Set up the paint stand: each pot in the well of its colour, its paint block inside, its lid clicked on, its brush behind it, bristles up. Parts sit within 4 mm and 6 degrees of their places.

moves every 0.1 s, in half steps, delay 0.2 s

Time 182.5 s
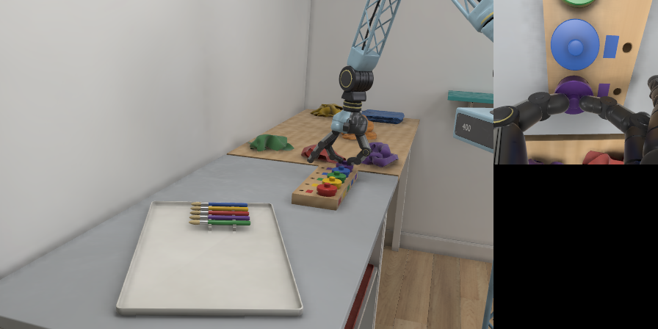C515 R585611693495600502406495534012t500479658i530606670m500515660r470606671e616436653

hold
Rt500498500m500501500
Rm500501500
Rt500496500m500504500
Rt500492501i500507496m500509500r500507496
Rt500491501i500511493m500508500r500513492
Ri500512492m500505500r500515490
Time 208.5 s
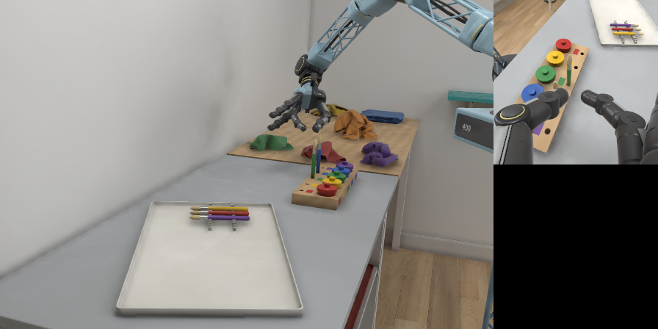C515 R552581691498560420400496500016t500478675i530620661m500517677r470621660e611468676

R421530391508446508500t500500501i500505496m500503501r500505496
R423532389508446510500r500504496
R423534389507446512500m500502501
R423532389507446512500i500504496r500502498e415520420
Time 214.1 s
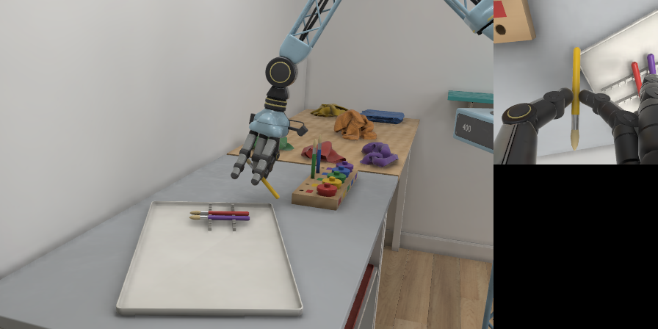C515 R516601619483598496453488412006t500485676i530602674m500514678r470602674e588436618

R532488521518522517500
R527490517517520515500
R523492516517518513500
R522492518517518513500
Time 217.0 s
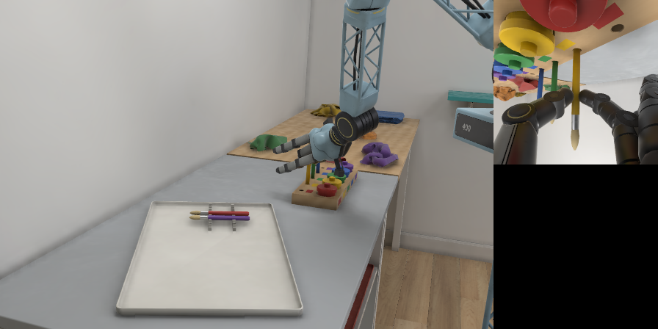C515 R552598647471557577406498466006t500485676i530602674m500514678r470602674e571454545

R500520500
hold
R500504500
hold
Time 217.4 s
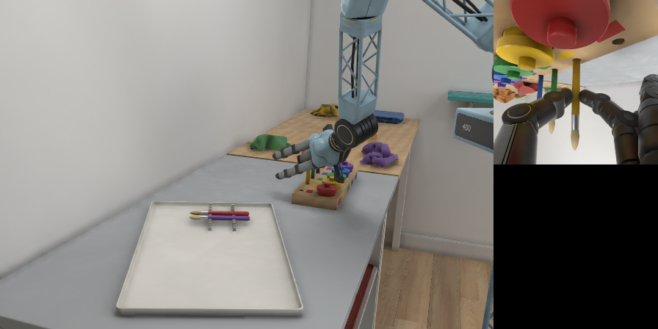C515 R552602647471556577406498466006t500485676i530602674m500514678r470602674e568458546

hold
R500502500t500505498i500505497m500491496r500505497
Rt500502499i500502499m500497499r500502499
Rt500499500i500500501m500501500r500500501
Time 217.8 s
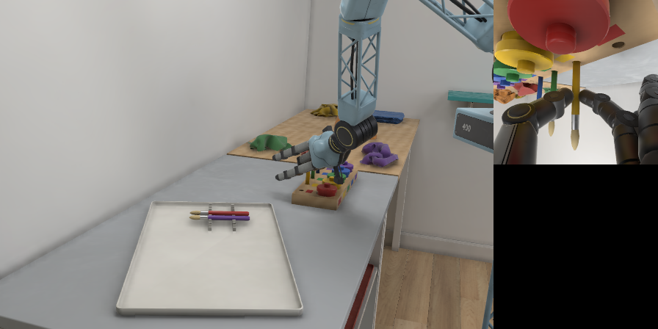C515 R552603647471557577406498466006t500485676i530602674m500514678r470602674e568458546

R500500498i500499501r500499501
Rt500499500m500501500
Rt500499500i500498501r500498501
Rt500496500i500504498m500503500r500504498
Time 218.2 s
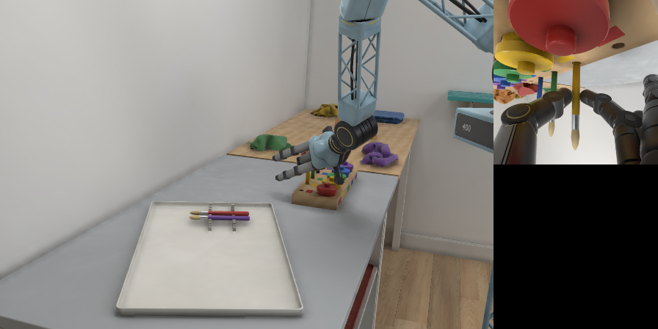C515 R552603647471557577406498466009t500483676i530602674m500516678r470602674e568458546

Rt500493500i500511493m500506500r500511493
Ri500513491m500505500r500517489
Ri500510493r500514490
Rr500510492
Ri500512490
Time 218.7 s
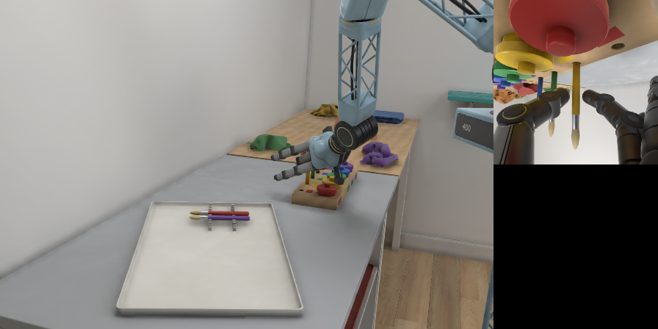C515 R552603646471557577406498466019t500478676i530611668m500521678r470612668e568458545

Rr500506495
Ri500509492
Ri500505496
Ri500505496
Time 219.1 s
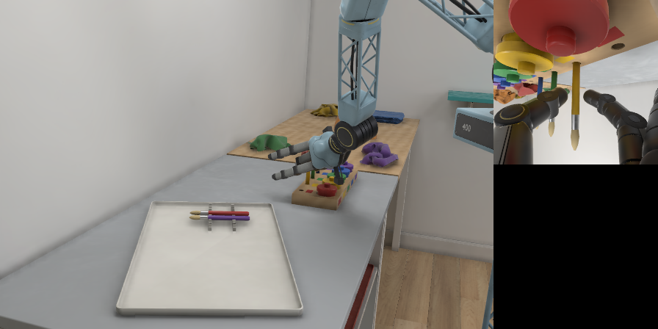C515 R552603647471557577406498466022t500476676i530618663m500521678r470622660e568458545

Ri500505496
hold
hold
R504492491i500501499
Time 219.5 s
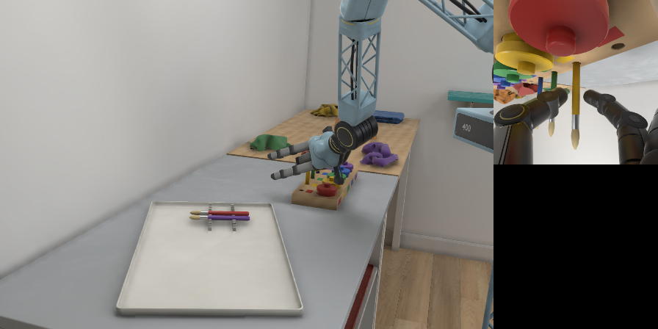C515 R552603647471557577406498466022t500476676i530623658m500521678r470623658e568458545

R510480476
R508472467
R502470469498498500500t500501500m500499500
R483478469490490498500m500498500
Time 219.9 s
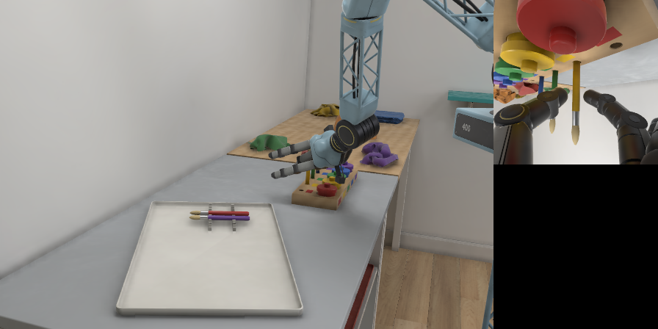C515 R553601644471557577406498466022t500476676i530625657m500521678r470623658e570456543

R458490462479480495500t500504499i500497502m500494498r500499500
R446500459470472490500t500502500i500499500m500498500r500501498e534424583
R447504464467468485500t500502499i500500501m500497499r500502498e536424608
R451502467467466485500t500501500i500502499m500502501r500503497e536432610
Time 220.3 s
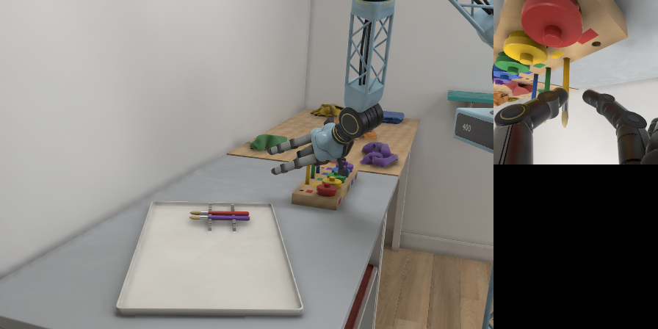C515 R550597637467563570409497459019t500477676i530624657m500519678r470623659e577446544

R456502470469468486500m500501500r500503497e532446601
R460504471472472487500m500501501r500503497e527458596
R463504476475474485500r500503497
R464504478475476485500r500506494
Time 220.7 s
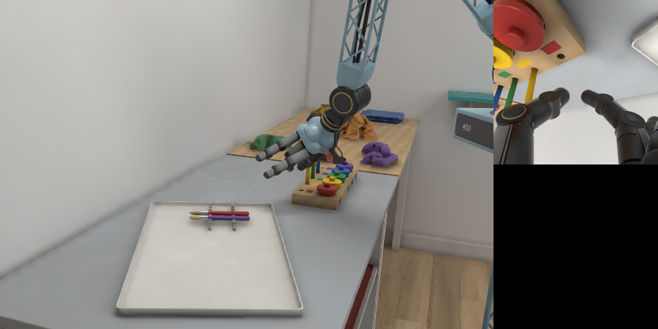C515 R540598629461578549418496442016t500479675i530625657m500518678r470620662e583434563

R464504478475476483500
R463504476477476484500
R463504476477476484500
R463504476478476482500
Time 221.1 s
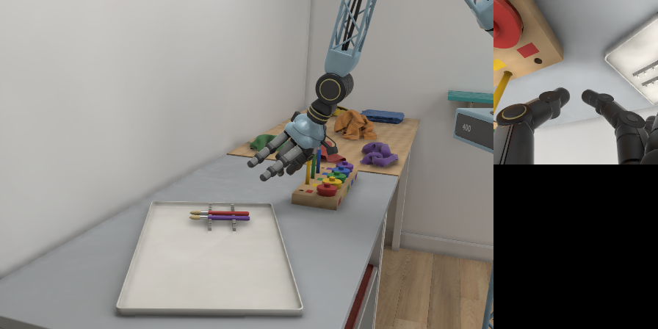C515 R532600623464590526431493428016t500479676i530625657m500519678r470618662e587429580

R457504474477472478500
R449508466475468475500e494528602
R443510463473464470500e479542590
R438510459474462466500
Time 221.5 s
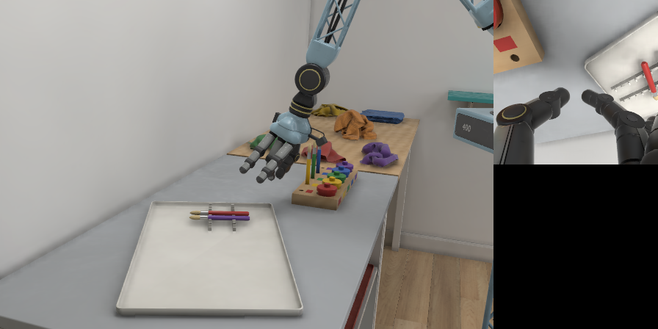C515 R524601617474596508444491418016t500479676i530625657m500519678r470619662e589429598

R435510456474460464500
R435512456476462463500
R437512457479462462500
R441512456483464463500
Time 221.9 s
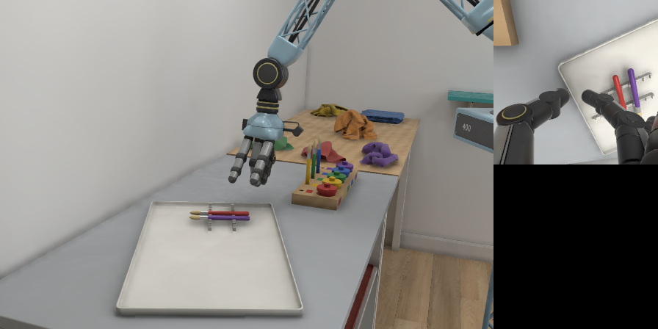C515 R514602609494599489462488408016t500479676i530625657m500519678r470619662e581440611

R445514457489466464500
R448514460491468465500
R450514460492472467500
R454514463495476472500
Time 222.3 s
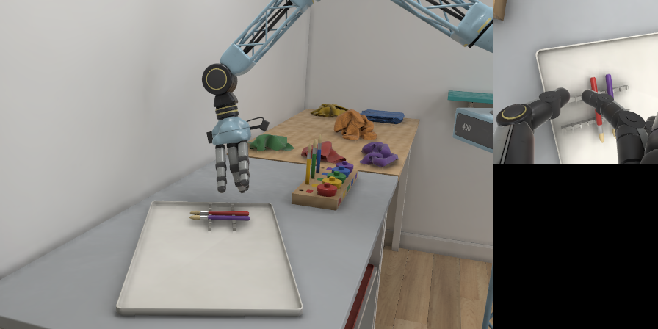C515 R501604599529594479487483402016t500479676i530625657m500519678r470619662e566461612

R456514464498476475500
R459516465500478477500
R464520470500486485500
R474518479500494494500
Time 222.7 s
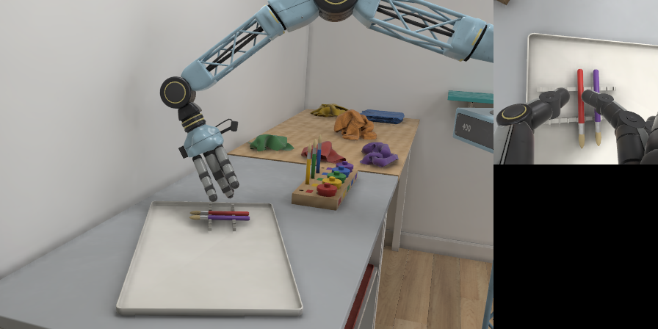C515 R491606592551584484502480402016t500479676i530625657m500519678r470619662e553485604

R486510488
R495506495
hold
hold
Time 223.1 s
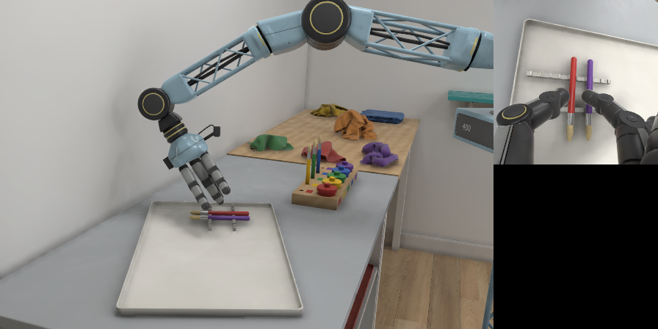C515 R485609587558580487507479402016t500479676i530625657m500519678r470619662e548500598

R500512500
R502526500500500498500
R502534500
R500532502500502500500t500501500m500497499
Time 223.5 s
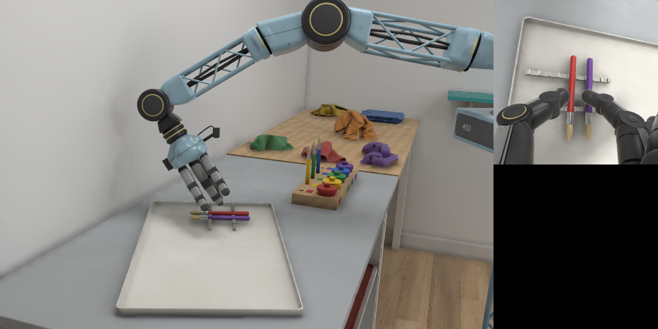C515 R485610587558581487507479402016t500479676i530625657m500519678r470619662e548501597

R500524500t500504500m500494499
R500518500m500495500
Rt500504500m500496500
Rt500504500m500501500
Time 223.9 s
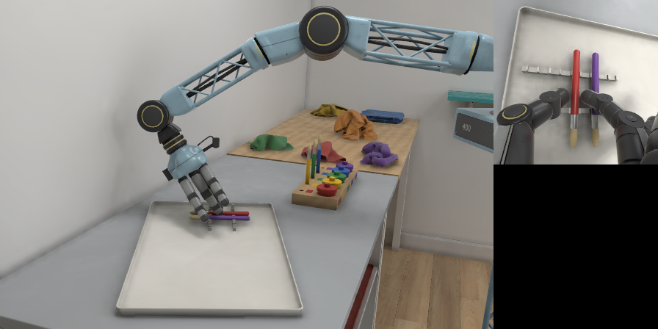C515 R486617587558580486506479402013t500480676i530625657m500516678r470619662e547506597

Rt500499500m500498499
Rt500502499i500499501m500493498r500505496
Rt500505498i500495504m500488496r500501499
Rt500507497i500491508m500487495r500496503
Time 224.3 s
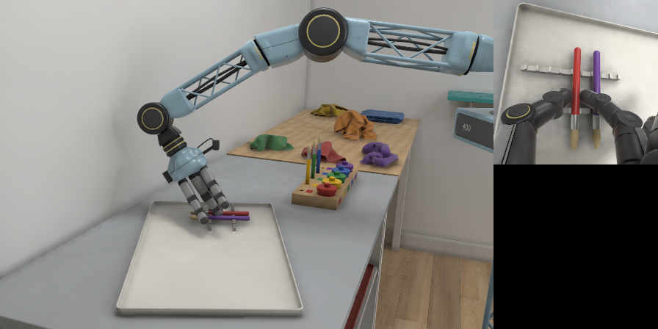C515 R486618587558580486506479402009t500483676i530625657m500515678r470619662e547507597

Rm500489495r500492506
Ri500492506m500488495r500493505
Ri500492506r500497502
Ri500492505r500499500
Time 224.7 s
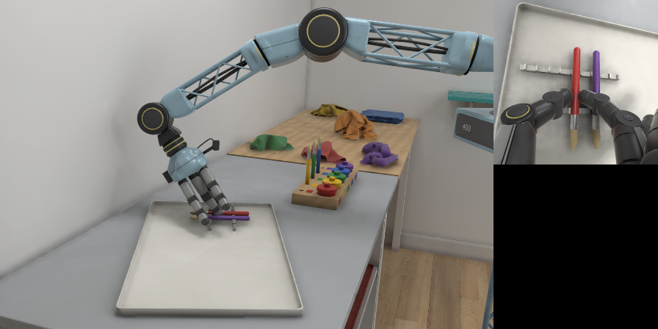C515 R486618587558580486506479402006t500484675i530617663m500513678r470613667e547507597

Ri500493505
R500494502
R501486502i500495503
R510476509i500501499
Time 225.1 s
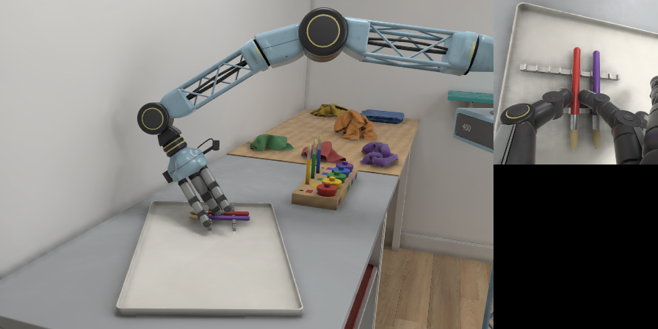C515 R486618587558580486506479402006t500484675i530608670m500513678r470604673e547507597

R519470513500502502500
R528468522501508511500i500499500m500489496
R533472525501516519500e538388553
R536474528502520523500i500495503
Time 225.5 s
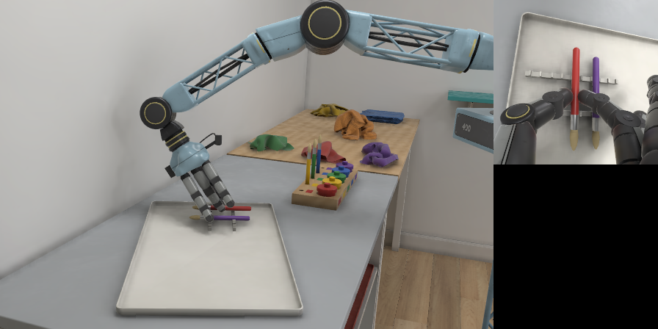C515 R488614588558580486505479402006t500484675i530607671m500513678r470602674e548501599

R538476528504522526500i500495503r500506496
R541478527505524530500
R542478529506528533500
R545478532508530535500
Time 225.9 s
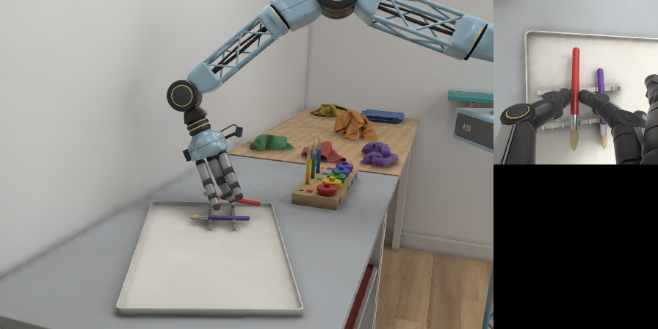C515 R494609594542589482496482402006t500484675i530602673m500513678r470602674e557477609

R547478533511532536500
R552478532515532539500
R554478532517534539500
R555478537519534538500
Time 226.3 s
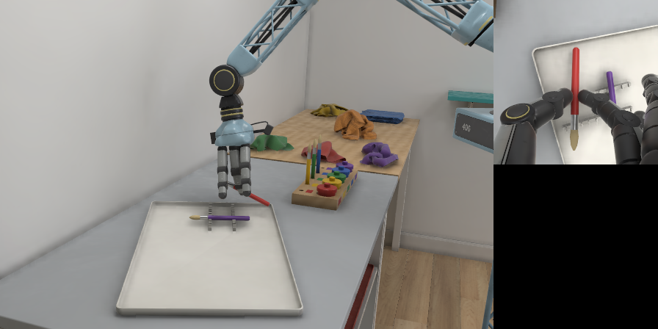C515 R503605600515597481479485404006t500484675i530600675m500513678r470603673e572453614

R550480531520532534500
R543484526519528530500
R536486522520526526500
R534486521519524523500
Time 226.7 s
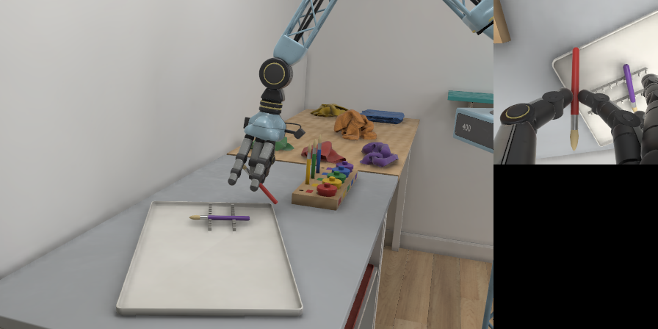C515 R514601607485599494459488410006t500484675i530600675m500513678r470603673e585434608

R531488516518520519500
R527490515518518517500
R523492516519518515500e494498401
R525492515519518515500e494502410
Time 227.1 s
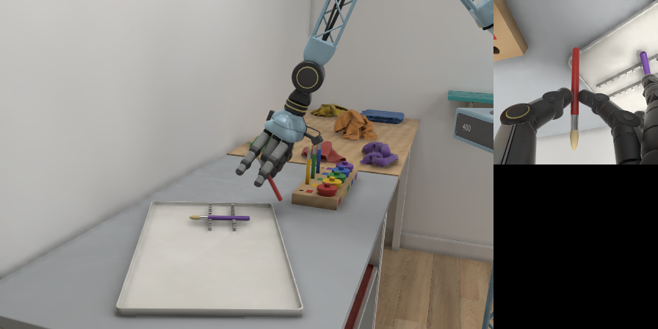C515 R521598612468594510445490417006t500484675i530600675m500513678r470603673e589427592

R529492518521520516500e493508407
R529490518523522516500e491514405
R530490518525524517500e490518411
R532490521529526518500e486524418
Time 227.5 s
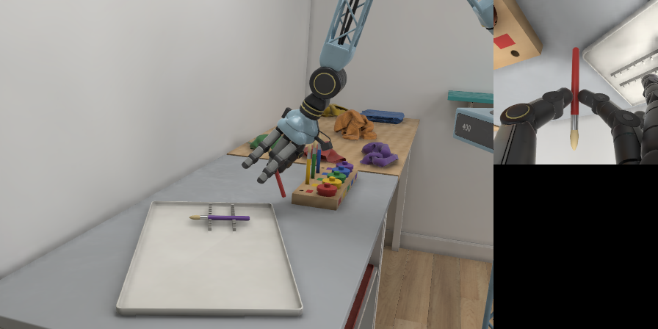C515 R527596616460588526435493424006t500484675i530600675m500513678r470603673e589427575

R537492524532530519500e477534420
R543492526534532519500e471548406
R548494531535530517500e467558403
R553498534533528515500e465566411
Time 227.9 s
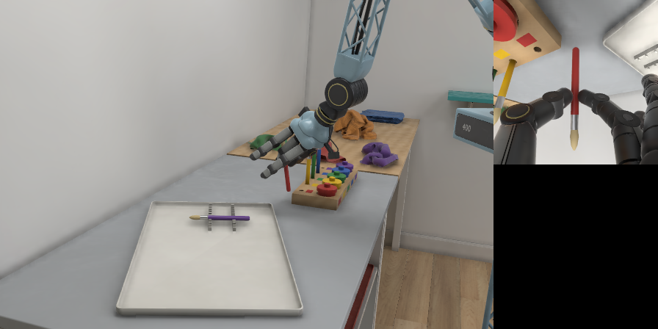C515 R534593622456575549422496437006t500484675i530600675m500513678r470603673e587431560

R544508530525520508500e466560440
R526518519
R510518509
R503510503502502499500
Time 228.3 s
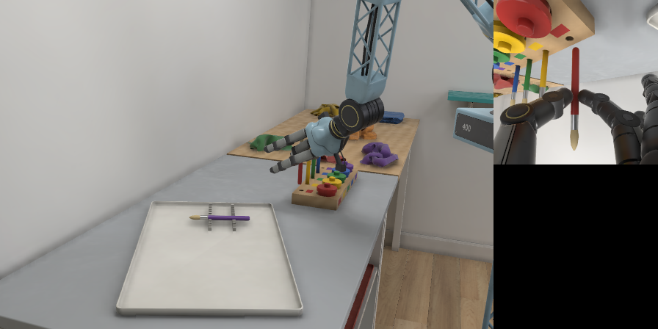C515 R544591629460559570413498451006t500484675i530600675m500513678r470603673e581441545

hold
hold
hold
hold
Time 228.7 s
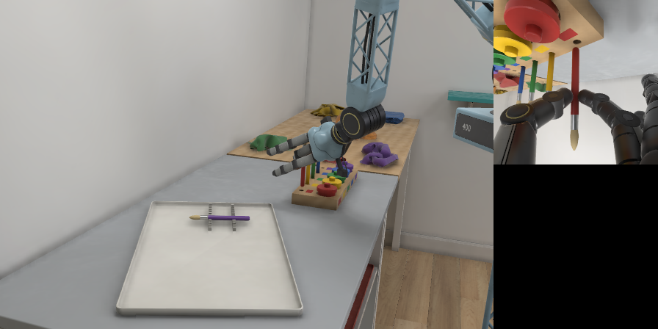C515 R546594630462557573411500454006t500484675i530600675m500513678r470603673e578445544

R500510500500500502500
R502520500497500503500
R501524502497500503500
R500522500
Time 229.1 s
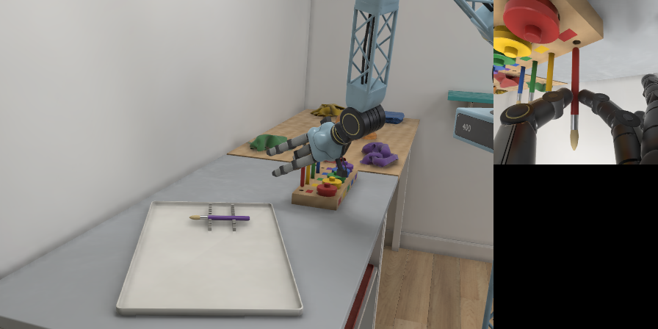C515 R546594630461557573411499454006t500484675i530600675m500513678r470603673e578445544

R499520498
R500520500
R500520502
R500518500
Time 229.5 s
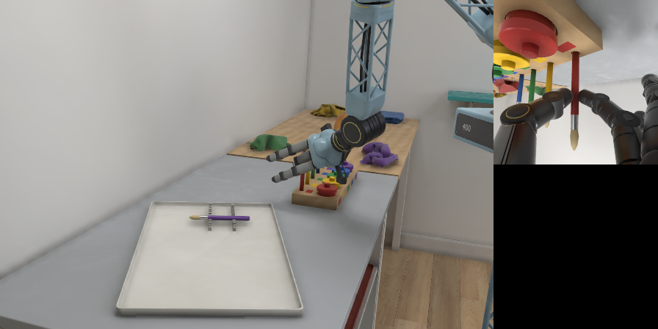C515 R546599630461557572411497454006t500484675i530600675m500513678r470603673e574450544

hold
R502504500
hold
R500500500
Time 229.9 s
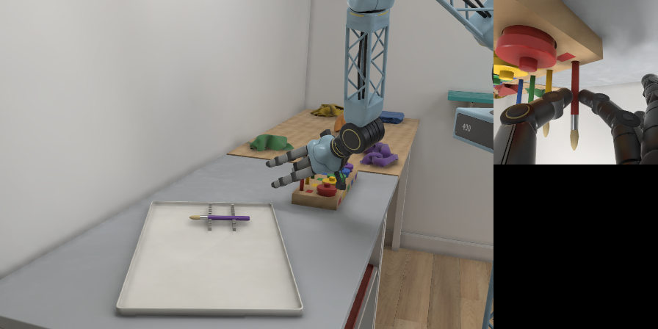C515 R546603630461557572411498454006t500484675i530600675m500513678r470603673e571453544

hold
hold
Rt500503499m500494498r500503499
R500502500t500499500m500499500r500501500
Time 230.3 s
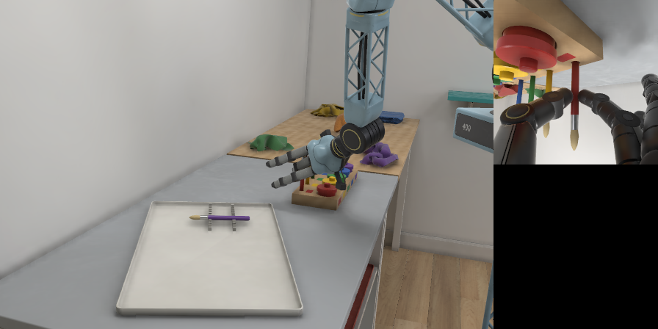C515 R546603630461557572411498454006t500484675i530600675m500513678r470603673e571453544

Rm500501500
R500500498
Rt500499500m500501500
Ri500502499m500501500r500502499
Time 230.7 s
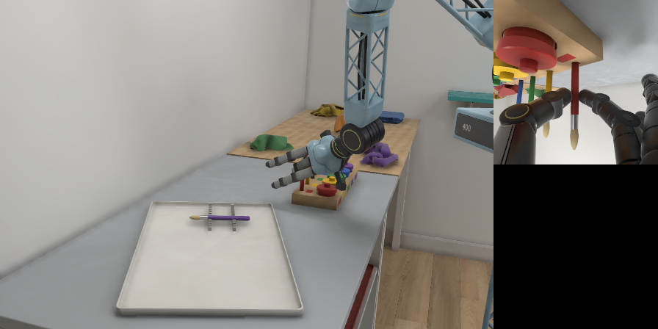C515 R546603630461557572411498454008t500482675i530600675m500514678r470604673e571454544

Rt500494500i500505497m500506500r500505497
Rt500494500i500513492m500507500r500509494
Ri500518488r500515489
Rt500498500i500517488r500510492
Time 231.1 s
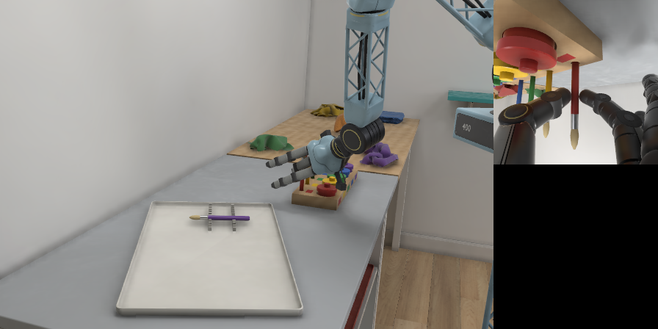C515 R546603630461557572411498454012t500481676i530601674m500516678r470605673e571453544

Rr500506495
Ri500506494r500505496
Ri500504496r500507495
Ri500504496r500506495
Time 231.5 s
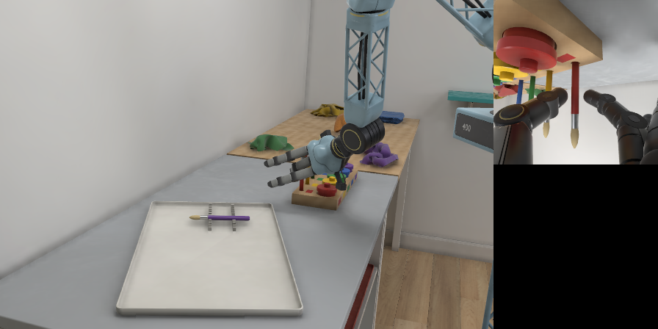C515 R546603630461557572411497454022t500476676i530620661m500522678r470613667e571453544

Rr500505496
Rr500507494
hold
R502498499r500504496
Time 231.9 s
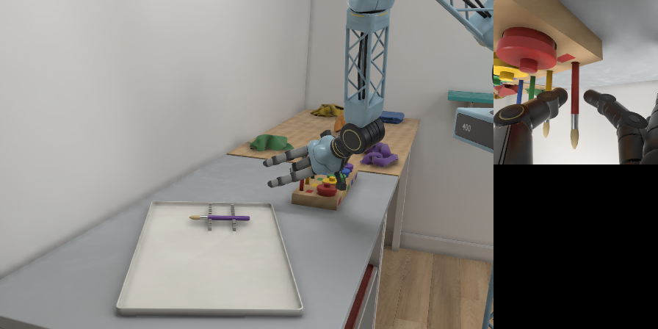C515 R546603630461557572411497454022t500476676i530620661m500522678r470618662e571453544

R508486485
R512474470500502502500
R500464461495500503500r500504496
R481466460489496503500t500501500i500504496m500497499r500504497
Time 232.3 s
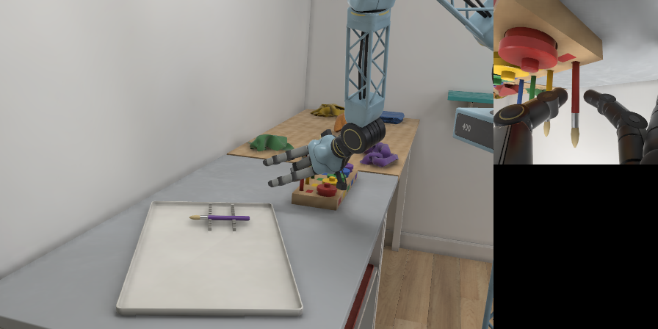C515 R547602629461557572411498454022t500476676i530621661m500522678r470622659e573452543

R464476464471492499500e549428542
R455490466456492493500t500500501m500499500e549418581
R452496469454490488500t500500501
R453498474456488487500t500503499i500504497m500495499r500499501
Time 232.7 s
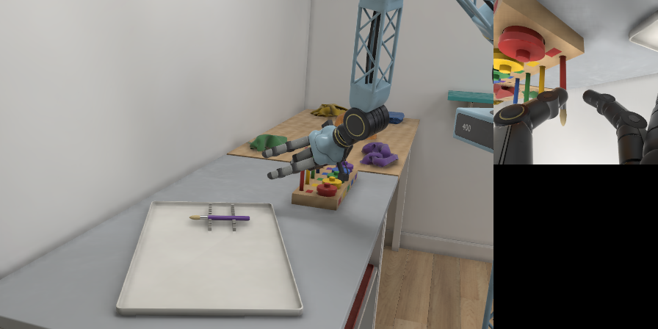C515 R544596620458563565413492452020t500477676i530620661m500520678r470624658e581441544

R457498474458486485500t500503500i500505496m500499500r500500499
R459500475463484484500t500501500r500500499
R460502477467482485500t500501500r500501499
R460502477469480484500
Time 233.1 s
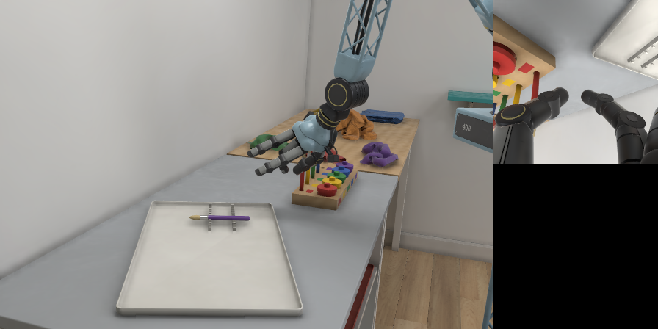C515 R535596613461583540415485449016t500478676i530623659m500518678r470624658e589428563

R458502477468476479500
R452504471467470477500
R446506470467464475500e482520593
R442506467468460471500i500502498e467536572
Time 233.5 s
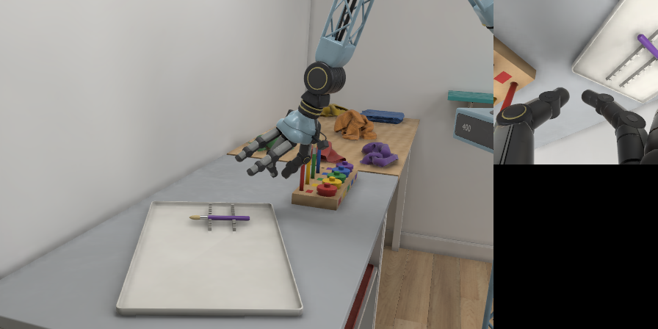C515 R527597607469594516421484441017t500479676i530623658m500519678r470625656e591425580

R440506462471456468500e454550552
R439508464476454465500e442564535
R439510464480452464500
R440510462485450463500
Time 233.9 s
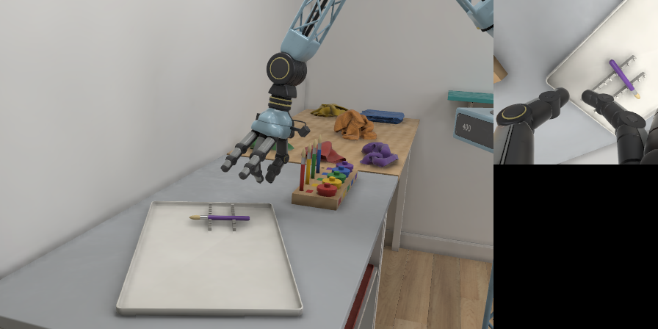C515 R515598599489599490437485424017t500479676i530623659m500519678r470625657e584432593

R442512460491450463500
R446512461495452464500
R448514460499456465500
R452516463502460468500
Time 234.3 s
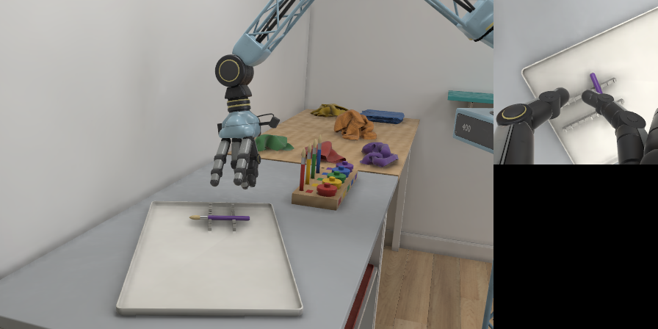C515 R504599591520596481464489407017t500479676i530623659m500519678r470625657e569449593

R454518463504464470500
R454524463507468473500
R454530463508472475500
R463534468508478484500
